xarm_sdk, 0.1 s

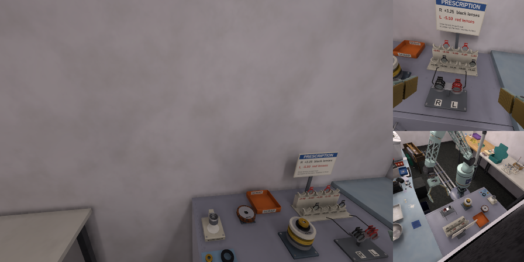R 389 -635 210, 80 -1 -60, -1 -100 0, 176. Camera 72 199 757, 93 -11 -34, -12 -99 0
arm.set_servo_cartesian([389.0, -634.7, 209.6, -180.0, -53.0, -0.4])
arm.set_gripper_position(848)

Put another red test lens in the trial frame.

finish()
